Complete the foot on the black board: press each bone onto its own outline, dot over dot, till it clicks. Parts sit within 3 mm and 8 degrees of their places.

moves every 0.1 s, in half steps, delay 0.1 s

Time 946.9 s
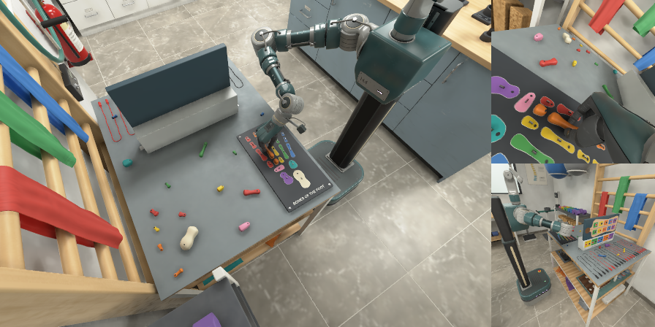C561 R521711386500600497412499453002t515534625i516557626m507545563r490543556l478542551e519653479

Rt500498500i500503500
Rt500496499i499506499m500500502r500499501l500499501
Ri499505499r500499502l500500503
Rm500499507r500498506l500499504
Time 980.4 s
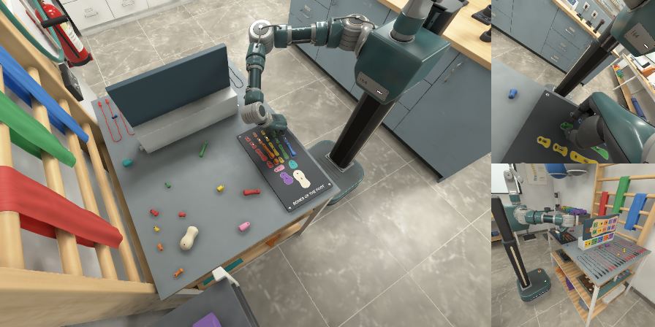C561 R530709406502600503592497539001t515535625i516557626m506544567r490541560l479540555e515639468

R503510500e500504497
R503510500
hold
hold
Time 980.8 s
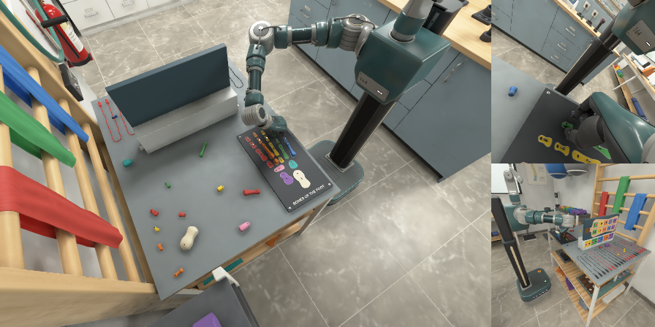C561 R530711406502600503592497539001t515535625i516557626m506544567r490541560l479540555e515640467

Rt501504499m500500501
Rt500502499i500498499
Rt500499500i500501500m500500499
Ri500501500m500500499
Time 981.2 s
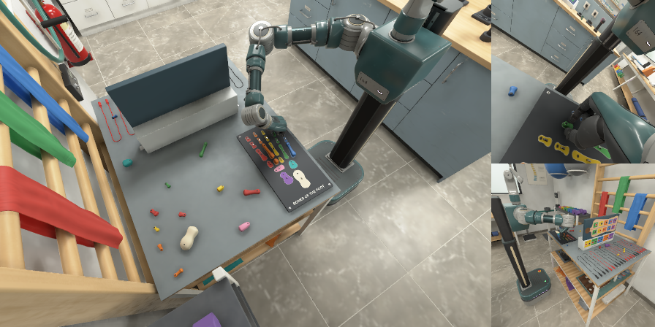C561 R530711406502600503592497539001t515534624i516558626m506544568r490541560l479540555e515640467

Rt500498500i500502500
R503500500t500498500i500502500
Rt500496500i499504500
Rt500498500i499504500m500500502r500500502l500500501
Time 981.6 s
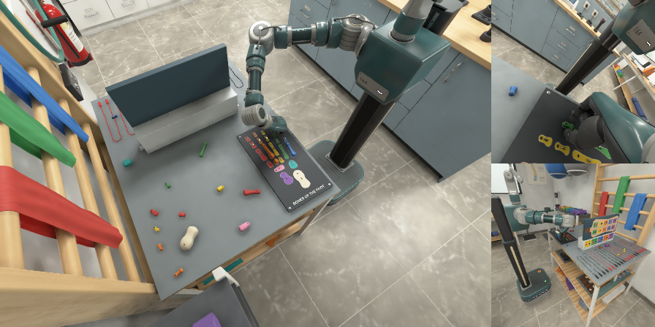C561 R530711406502600503592497539005t515532625i516560626m506544567r490541560l479540555e515640467

Rm500499504l500500502
Rl500500503
Rm500499504r500500502l500500502
R503496500m500500502r500500502l500500502
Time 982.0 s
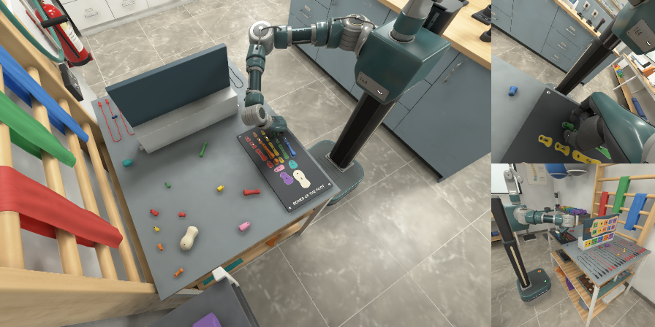C561 R530711406502600503592497539008t515530624i515563626m506543571r490541562l478540557e515640467

R503490500i500499500m500500502r500500502
R503484500m500501502r500500502
R503482500t500502500i500498500r500499502l501499501
R501488501499500501500t500505500i500494500
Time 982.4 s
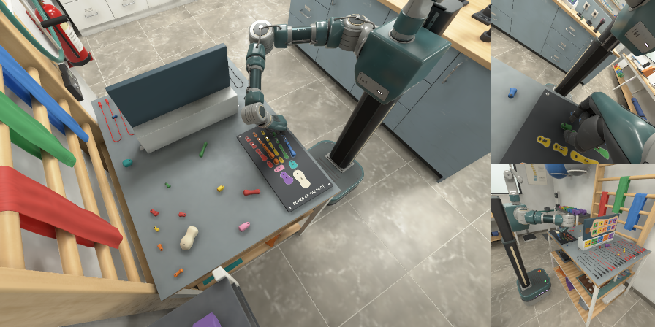C561 R530709406502600503592497539008t515530624i516563626m506544574r490541565l478540559e515639467

R500496503496500504500t500505500
R500500503494500506500t500505500i501493500
Rt500505500i501493500
R503500500t500505500i501493499
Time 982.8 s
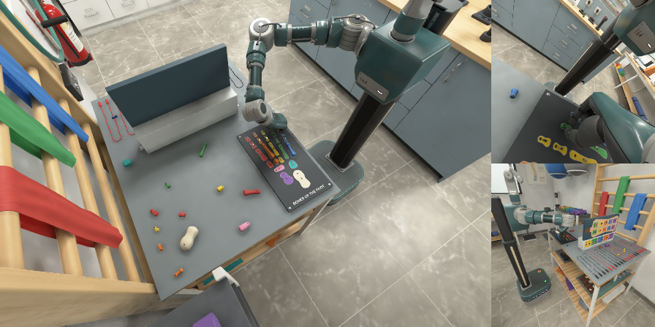C561 R530708406500600500592501539000t515536625i516556626m506544574r490540566l479539559e516638470

Rt500505500
Ri500498500
Rt500505498i501494498m500500499
R503504500t500506498i501493498m500500497r500500498l500500498
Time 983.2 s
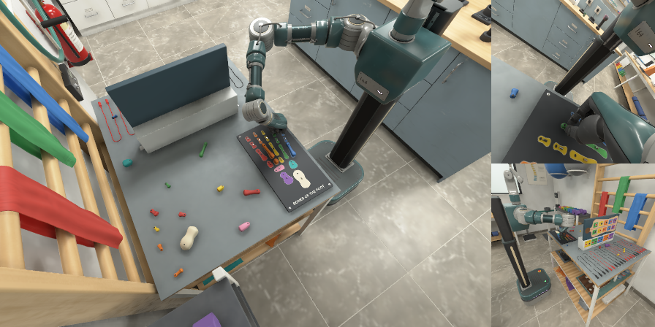C561 R530708406500600500592501539000t515540625i516553626m506544574r490540566l479539559e516638470

R503508500t500505499i501496499r500500497l500500497
R503514500t500505499i500499500r500500498l500500498
R503520500t500506498i500498499m500499500
R501528499t501509497i501492497m500500499r500500499
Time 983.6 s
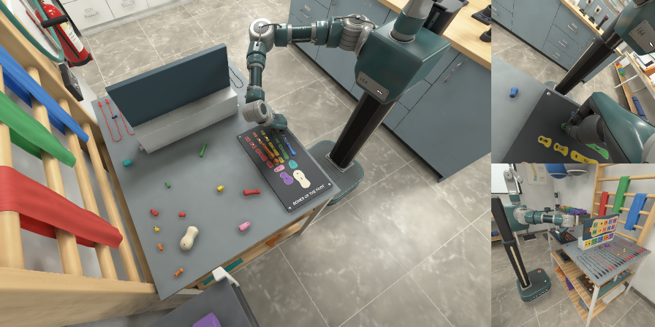C561 R530710406500600500592500539000t515540625i517549625m506544571r490540563l479539557e516639470

R500532500m500500498l500501499
R500534500r500501498
Rm500500498l500501498
hold
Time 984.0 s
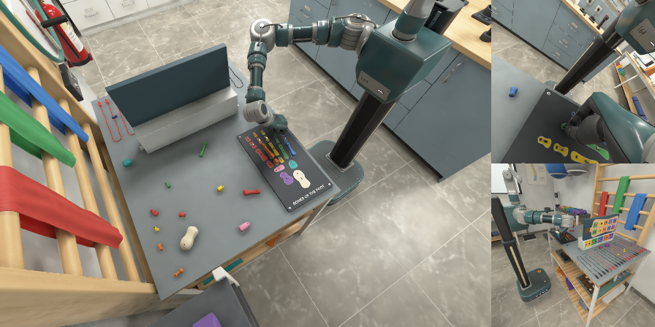C561 R530710406500600499592501539000t515540625i517547624m506544569r490541562l478540556e516640469

hold
R499512499e500498500
R497488500503502500500t500508498i501495498e500488506
R494460506503516500500t500502500i500498500e501480524
R491432511503534500500t501497500i499505502m500500502r500500501l500500501
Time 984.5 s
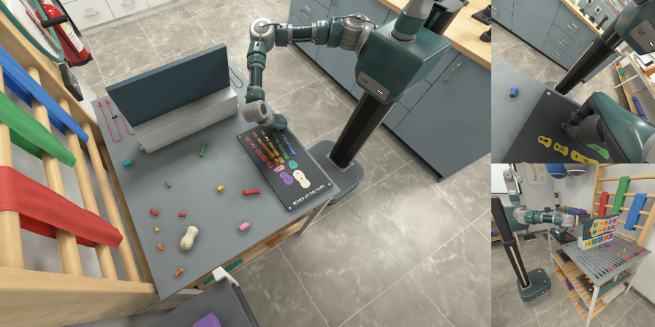C561 R530709406500600500592500539000t515540625i517547624m506544569r490541561l478540555e516639469

R481410524504550501500t501493499i498511501m500500504r500500502l500499502
R472400534504562501500t501488499i498514500m500500504l501499503e515460575
R463398539506568500500t500484500i498517500m500500503r500500502l501499503e521458581
R459400541504568499500t500483500i499518500r500500502e525464577
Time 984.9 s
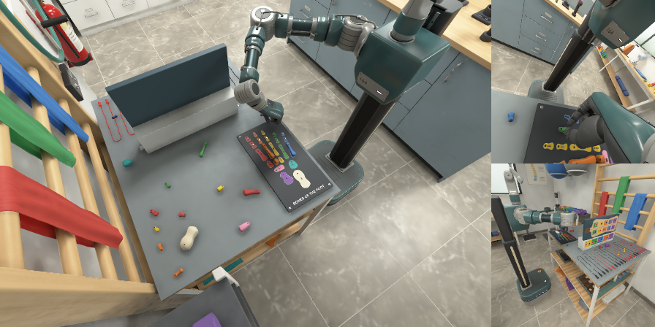C561 R525692411499600503600500505002t515533624i516556625m506544572r490541563l478539557e517631482

R454402542506566497500t500485500i500516500m500500501l500500502
R456404544506566497500t500492500i500510500r500499501l500500501
R454404545506568497500t500498500r500499501
R453404546504568496500
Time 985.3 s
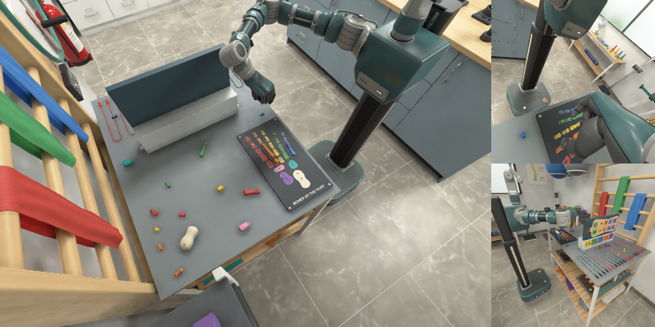C561 R514668421504600506587500450031t515515625i515577625m506544574r490541565l479539559e525624501

R453404546504566496500e528480545
R454406548504566496500
R454406548504568496500
R453406549503568494500
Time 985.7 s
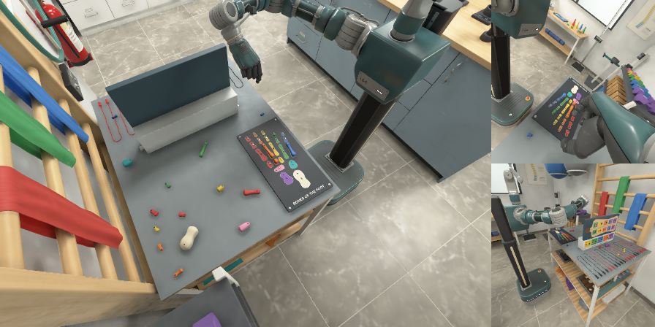C561 R504650430509599506557499418030t515516625i515577625m506544574r490540566l479539559e529621509

R452406548503566494500
R450408549501566496500
R452406551500568494500e514476511
R454408551500566494500
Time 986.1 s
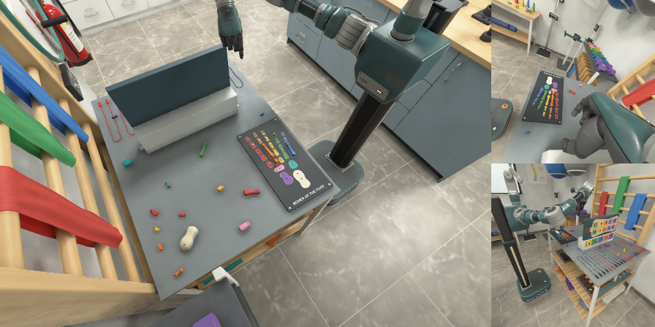C561 R493629441515599501509500400030t515516625i515577625m506544574r490540566l479539559e533619513

R457412548500564494500
R459418544499560496500
R466432537500548497500
R476450527500536497500
